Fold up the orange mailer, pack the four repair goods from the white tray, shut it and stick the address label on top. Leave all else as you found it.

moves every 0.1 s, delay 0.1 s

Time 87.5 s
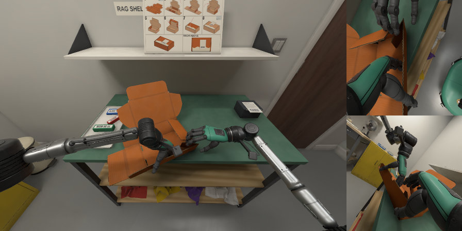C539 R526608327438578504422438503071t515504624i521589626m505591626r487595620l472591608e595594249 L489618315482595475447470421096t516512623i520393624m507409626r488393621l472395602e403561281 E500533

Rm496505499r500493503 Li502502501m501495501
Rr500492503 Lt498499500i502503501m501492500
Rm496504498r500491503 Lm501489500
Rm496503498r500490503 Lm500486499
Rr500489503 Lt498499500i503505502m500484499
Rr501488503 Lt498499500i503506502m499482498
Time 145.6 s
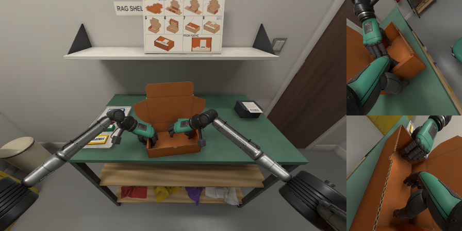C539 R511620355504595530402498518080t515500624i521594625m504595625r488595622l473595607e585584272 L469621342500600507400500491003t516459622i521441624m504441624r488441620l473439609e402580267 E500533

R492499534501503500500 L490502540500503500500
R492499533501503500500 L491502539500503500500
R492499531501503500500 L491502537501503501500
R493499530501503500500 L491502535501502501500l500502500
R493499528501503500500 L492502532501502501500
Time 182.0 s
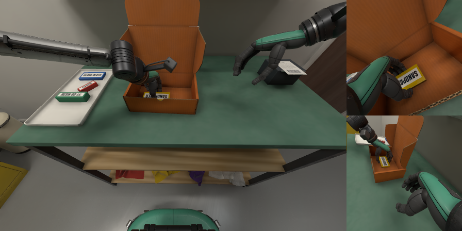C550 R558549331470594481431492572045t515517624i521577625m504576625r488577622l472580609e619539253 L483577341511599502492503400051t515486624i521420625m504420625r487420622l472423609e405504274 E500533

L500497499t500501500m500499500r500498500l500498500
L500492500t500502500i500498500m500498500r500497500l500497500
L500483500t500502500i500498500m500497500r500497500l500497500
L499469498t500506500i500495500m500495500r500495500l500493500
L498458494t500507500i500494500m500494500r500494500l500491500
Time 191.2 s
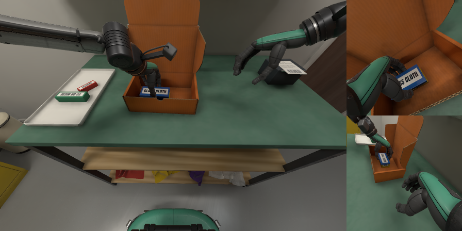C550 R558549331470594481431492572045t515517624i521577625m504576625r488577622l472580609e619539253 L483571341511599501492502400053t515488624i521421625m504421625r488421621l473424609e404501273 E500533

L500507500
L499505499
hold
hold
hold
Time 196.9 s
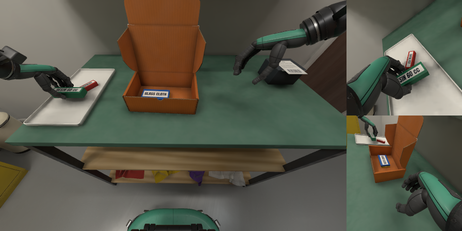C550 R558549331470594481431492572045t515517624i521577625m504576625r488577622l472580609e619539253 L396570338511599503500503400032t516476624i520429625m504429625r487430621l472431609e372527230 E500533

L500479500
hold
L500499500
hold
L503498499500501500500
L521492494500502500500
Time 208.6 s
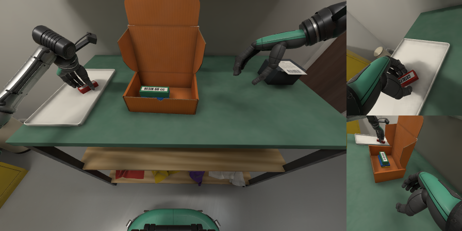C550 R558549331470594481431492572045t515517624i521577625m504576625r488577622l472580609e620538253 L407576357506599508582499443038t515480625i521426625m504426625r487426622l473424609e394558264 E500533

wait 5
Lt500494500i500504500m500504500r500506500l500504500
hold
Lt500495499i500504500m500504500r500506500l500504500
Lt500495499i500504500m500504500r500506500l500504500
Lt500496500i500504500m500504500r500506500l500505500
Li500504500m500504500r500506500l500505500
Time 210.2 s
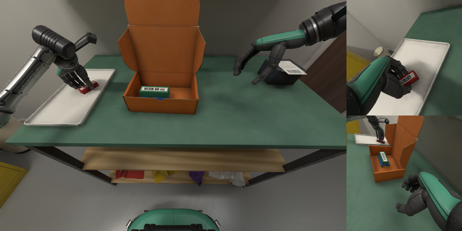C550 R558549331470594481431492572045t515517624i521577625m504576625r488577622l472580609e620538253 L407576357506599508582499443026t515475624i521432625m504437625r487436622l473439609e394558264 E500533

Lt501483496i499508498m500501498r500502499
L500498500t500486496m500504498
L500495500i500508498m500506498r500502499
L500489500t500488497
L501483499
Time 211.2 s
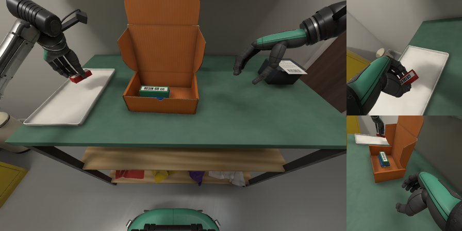C550 R558549331470594481431492572045t515517624i521577625m504576625r488577622l472580609e620538253 L407562357506599508582499443021t516471624i521434625m504436625r488438621l473437609e394553268 E500533

hold
L508495490500511500500
L516491479500522500500
L518489474501526500500
L518489475501527500500
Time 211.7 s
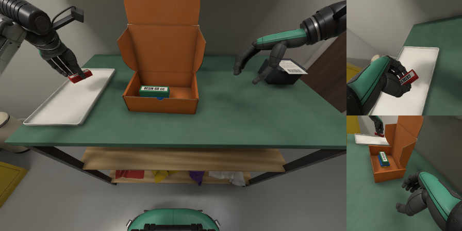C550 R558549331470594481431492572045t515517624i521577625m504576625r488577622l472580609e620538253 L411559351508599507569500427021t516471624i521434625m504436625r488438621l473437609e391553264 E500533

L519490476500527500500t499486496r500501500
L520490476499527500500
L522490475499527499500
L526490475500527499500e491495486
L533490476500525499500e496496493
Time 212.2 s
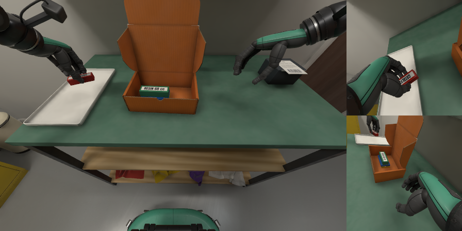C550 R558549331470594481431492572045t515517624i521577625m504576625r488577622l472580609e620538253 L422554338510599502525500403021t515471624i521434625m504436625r487437621l473437609e383552253 E500533

L541491478500523500500
L547494483500517500500
L550496488499511499500
L552498493
L552499495
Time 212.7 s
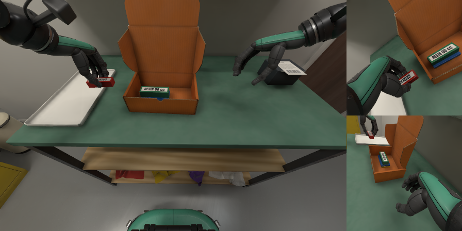C550 R558549331470594481431492572045t515517624i521577625m504576625r488577622l472580609e620538253 L446551329510599499493500400021t515471624i521434625m504436625r487437621l473437609e386553257 E500533

L552499496
L552499497e527495530
L552500497e525489528
L551500499e526485526
L548501503e527485523
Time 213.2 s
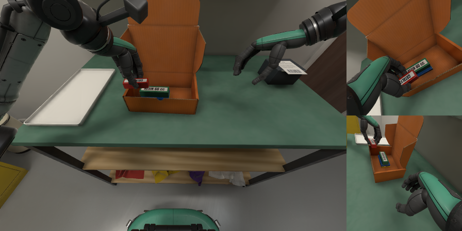C550 R558549331470594481431492572045t515517624i521577625m504576625r488577622l472580609e620538253 L475551326510599499493499400021t515471624i521434625m504436625r487437621l473437609e401552274 E500533

L545502508e530490521
L542505513e533496519
L540506516e533497516
L538507517
L535510516
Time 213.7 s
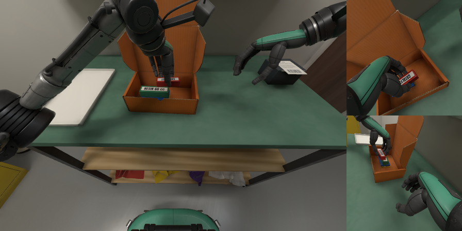C550 R558549331470594481431492572045t515517624i521577625m504576625r488577622l472580609e620538253 L499553333510599499493499400021t515471624i521434625m504436625r487437621l473437609e418547286 E500533

L522521513
L508531510
L501537508
L499535507
L500525504
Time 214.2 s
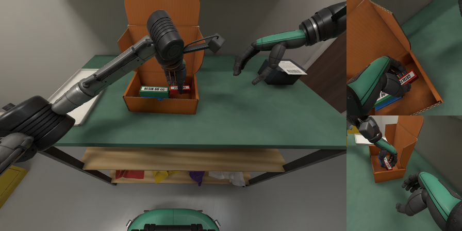C550 R558549331470594481431492572045t515517624i521577625m504576625r488577622l472580609e620538253 L507568339510599499493500400021t515471624i521434625m504436625r487437621l473437609e426552287 E500533

L500515501
L499509499
L499507499
hold
L500504500
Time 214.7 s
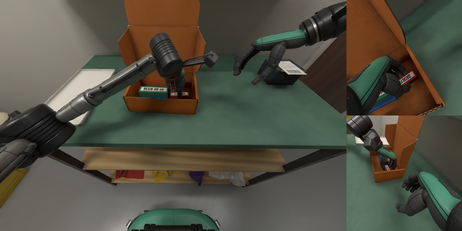C550 R558549331470594481431492572045t515517624i521577625m504576625r488577622l472580609e620538253 L507575340510599500493501400021t515471624i521434625m504436625r487437621l474438609e425556285 E500533

L500504500
hold
Rt500503500i500497500m500497500r500497500l500496500 Lt500490498i500505499m500504499l499500500
Rt500504500i500498500m500499500r500496500l500495500 Lt500497499i500502499m500501499r500501500
Rt501517497i500491499m500496499r500496500 L500503499t500501500i500499500m500499500r500499500l500499500
Rt500501500i500499500m500499500 L500501499t500501500r500498500l500498500
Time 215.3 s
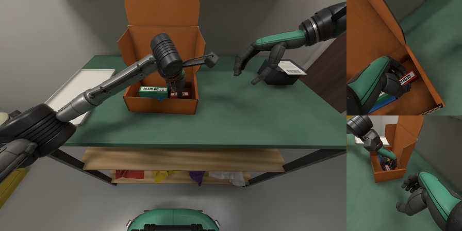C550 R558549331470594481431492572041t515519624i521575625m504575625r488575622l472576609e620538253 L507575340510600500493501400022t515472624i521434625m503436625r487437621l473438609e425556285 E500533

Rt501512497i500492498m500495499 L500499500t500501500i500498500m500498500r500497500l500497500
Rt499494501i500501500m500499500 L500493500t500502500i500497500m500497500r500497500l500497500e499494502
L500484499t500505500i500494500m500493500r500493500l499492501
Rm500501501 L500468497t500510500i500489500m500489500r500489500l500485501
Rt500497501 L497456493t500514500i500485500m500485500r500487500l500483500
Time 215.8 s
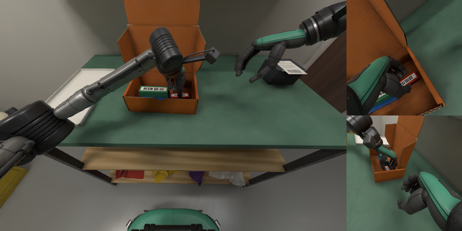C550 R558549331470594481431492572032t515524624i521571625m504572625r488573622l472575609e620538253 L507571339510599499493500400030t515476624i521430625m503431625r487432622l473433609e425554286 E500533

L485460488t500517500i500483500m500484500r500485500l500482499
L472471483t500515500i500487500m500486500r500484500l499486498
L460483479
R499499499501499500500 L453491478i500498500l500497499e459501482
R495496498508494499500 L449495481e456501477
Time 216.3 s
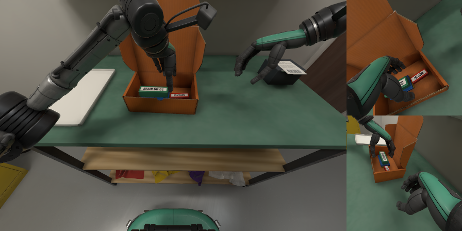C550 R558549331470594481431492572036t515521624i521572625m504572625r488573622l472575609e620538253 L496554332511599500493500400073t515497625i521409625m503409626r487409622l473409608e418549285 E500533

R491493498516488498500 L447496486e456501473
R489493498520485497500 L445499493
R489493498520485497500 L443500500
R490493497520486497500 L443500503
R490494497520486498500 L444500503
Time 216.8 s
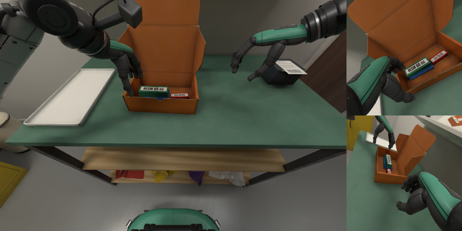C550 R554546331476597502417479552036t515521624i521572625m504572625r488573622l472575609e620539252 L467552327511599499493500400075t515498624i521408625m503408626r487408622l473407608e394549269 E500533

R491494497520485498500 L444500503
R491494498520485497500 L448498505500502500500
R490494498520486497500e502500495 L469491513497509494500
R490494498520486498500e502500495 L493484522495516488500
R492495499520486498500e501502497 L505480527494519485500
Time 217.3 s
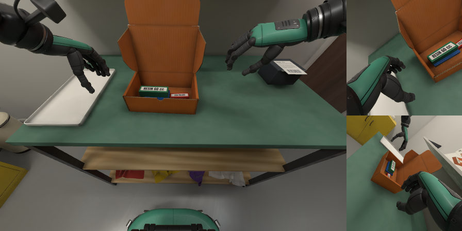C550 R549542331477592533406471517036t515521624i521572625m504572625r488573622l472575609e621540250 L441551330515599496487498401075t515498624i521408625m503408626r487408622l473407608e382546253 E500533

R492496499519485498500e501504498 L506480528494520485500
R490494499520485498500 L505480527494520485500
R489495498520486497500 L505481527494520485500
R486496499519486497500 L507482528495519486500
R484497501518486498500 L510483530495517487500
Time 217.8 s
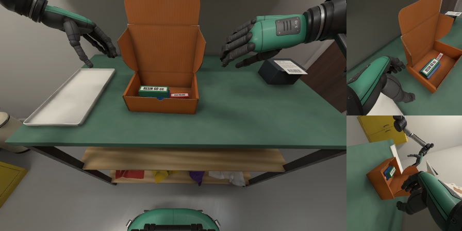C550 R543539331469576558405476480036t515521624i521572625m504572625r488573622l472575609e622541248 L445540344536590474449496414075t515498624i521408625m503408626r487408622l473407608e395545271 E500533

R476500503514490498500 L518488532496512491500
R467502506509494499500 L529494534498507495500
R469500513504497500500 L535499523
R478497520501499500500 L535500509
R488497515 L523501502
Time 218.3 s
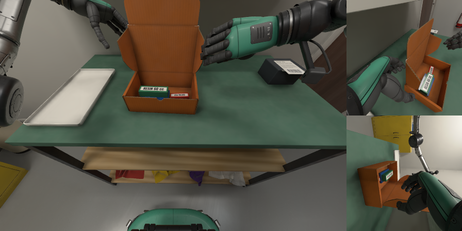C550 R529538335461563567409486461036t515521624i521572625m504572625r488573622l472575609e615546257 L458533359542582460432500427075t515498624i521408625m503408626r487408622l473407608e417532287 E500533

R496498505
hold
hold
hold
L500500500
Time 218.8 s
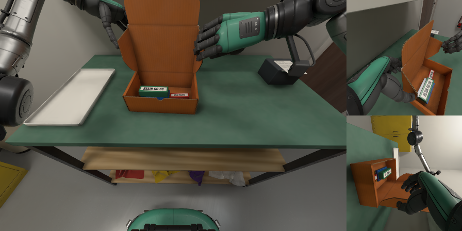C550 R526537339461563567409486460036t515521624i521572625m504572625r488573622l472575609e612547262 L464534359542582461433500426075t515498624i521408625m503408626r487408622l473407608e419534288 E500533

hold
R501499500
hold
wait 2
R497495510t500505500i500497501m500495500r500496500l500495500e495496507
R495492520500501501500t500506500i500496500r500495500l500494500
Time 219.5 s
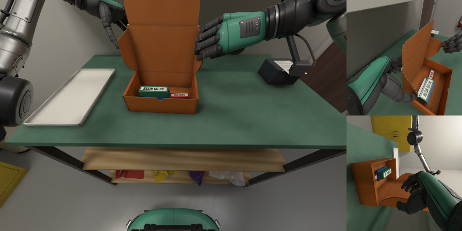C550 R527537339461563567409486461036t515521624i521572625m504572625r488573622l472575609e612547262 L464534359542582461433500426075t515498624i521408625m503408626r487408622l473407608e419534287 E500533

R494493522i500495500m500495500r500495500l500494500
R495496519t500505500i500494500m500495500r500495500l500495500
R497497511500502500500t500504500m500495500r500495500l500495500 L502498500
R497498503500505500500t500505500i500495500m500495500r500495500l500495500 L504497500
R496498499500509500500t500504500i500494500m500495500r500495500l500496500 L506498498
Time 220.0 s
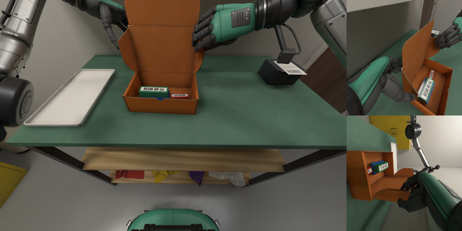C550 R524535349462563567409485462020t515529625i521564626m504564625r488565622l472566609e606546269 L464534360542582461433500426075t515498624i521408625m503408626r487408622l473407608e419534287 E500533

R494499498500512499500t500505500i500494500m500495500r500495500l500496500 L507499497
R493500498501513499500t500505500i500494500m500494500r500495500l500496500 L506499498
R493500498501514500500t500503500i500494500m500494500r500495500l500496500 L506499499
R493500498500514500500t500499500i500494500m500494500r500495500l500496500 L506500498
R494499498500513500500t500502499i500498499m500499499r500494500l500494500 L505500497
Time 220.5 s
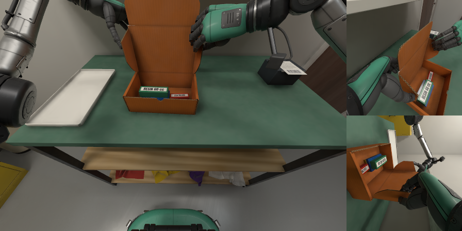C550 R522535349478563574402486483005t515535625i521556626m504555626r488557622l473559609e608543268 L467534359542582461433500426075t515499624i521408625m503408626r487408622l473407608e420534288 E500533

R495501496501508500500t501507498i500498498m500500499r500494500l500493500 L502500495
R498502492502502500500t501514496i500496498m500499499 L500500492t501499500
R500504489504500500500t502518493i499494497m500497498r500497498 L499500489e488508495
R500506487506500500500t502516494r501495498e511500487 L499501487t501499500e486509494
R499510484508500500500t502516494i499493497m500497498 L499503483
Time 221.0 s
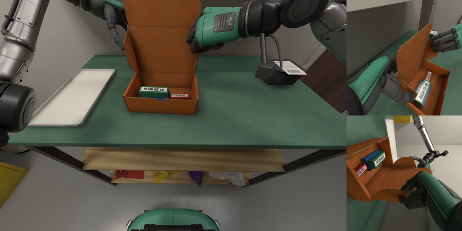C550 R520535346487560579401486495000t515538624i521552624m504553625r487552623l473551609e610543266 L468534356542582462433500426075t515498624i521408625m503408626r487408622l473407608e416537286 E500533

R499513481509500500500t502515495i500492497m500497499r501496498 L499505481
R499516481510500500500r501495498 L499507481
R499518482510500500500t503515495 L499508482
R499521483509499500500 L499510483
R500523485509499500500 L499508487
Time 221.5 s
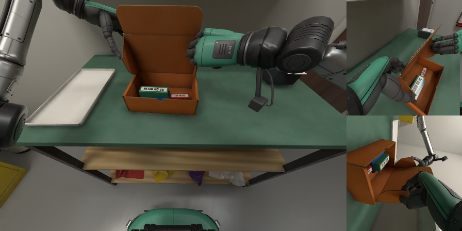C550 R520541337488544589401488492000t513538624i521552624m504553624r488553622l472551609e617544256 L467537346542582462433500426075t515498624i521408625m503408626r487408622l473407608e409545281 E500533

R501525487509498499500 L495492499
R503526489508496497500t505516494r500496498l502499500 L493476511501501501500
R503527492508497497500t506517494 L499477512505506506500
R502524494508499499500 L507488506510510512500
R501516497505500500500r500498499 L511496500513512514500
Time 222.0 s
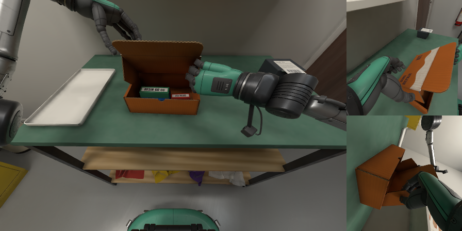C550 R520551330484526595401495485000t513538624i521552624m504552624r487551622l472553610e622548245 L465532346538585463430500428075t515498624i521408625m503408626r487408622l473407608e410541283 E500533

L513501497514513515500
R500503501 L514504496514513515500
R501502501 L517505494513512515500
Rt507516494l500498499 L523506493512512514500
L528507492511510512500
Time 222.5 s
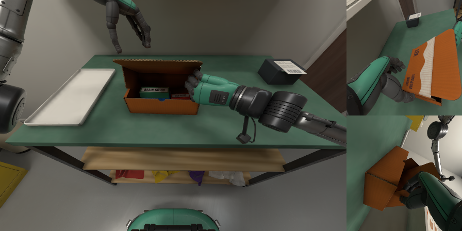C550 R519555329484521596401496485000t513538624i521552625m504552624r487551622l473552609e622551243 L471533345505598481416494446075t515498624i521408625m503408626r487408622l473407608e415536286 E500533

L531510490507506507500
L529512490
L519513490e500507499
L507512491
L500508494
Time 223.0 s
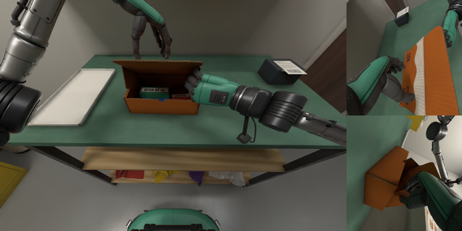C550 R519555329484522596401496485000t514539624i521552625m504552624r487551622l473552609e622550243 L485539341492599492412489454075t515498624i521408625m503408626r487408622l473407608e419537287 E500533

hold
Rt507515494i499490496r501499500l499499500 Lt500501500
hold
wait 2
Rt506514495r500498499l500497499
L500501501
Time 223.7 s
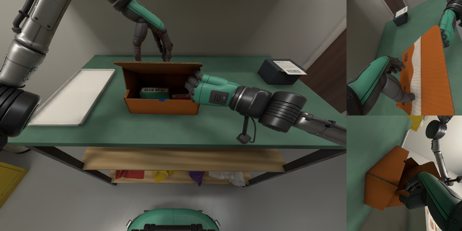C550 R520555329485522596401496485000t515539623i521553625m504552624r488552622l472553609e622551243 L485541339493599492412489454074t515498624i521408625m503408626r487408622l473407608e417539287 E500533

Lt500501500
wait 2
Rt507525489i499485493m501496498r500497499
Rt508536480i498478488m501492496r501496498l500497499e497512498
Re494521497
Rt508536479i496477487e493523496
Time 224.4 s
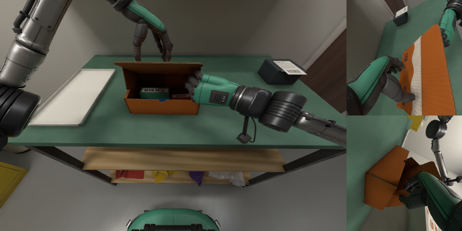C550 R520555329485522596401496485000t515540623i523552625m505552624r487551622l473552609e621552243 L485541339493599492412489454075t515499624i521408625m503408626r487408622l473407608e417539287 E500533

R500500501l500497499e491524496
Rm500492496e489527495
Rt508535480e487529495
Re484531494
Re480533493
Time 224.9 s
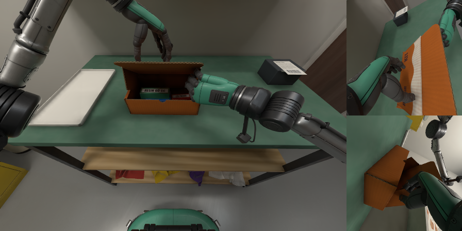C550 R520555329484522596401496485000t516540623i522552625m504552624r488551622l473551609e616566241 L485541339493599492412490454075t515499624i521408625m503408626r487408622l473407608e417539287 E500533

R500500500e477534493
Rt505527487i498482491m501494497r500498499e475533494
Rt502510496i499494497m500498499r500499500l500499500 L503500498500499500500
R500499498t500499500i501500500m500501500r500501500l500501500e493509496 L505500497500497500500
R500499493i501501500r500501500l500502500e495507493 L504500497t501499500
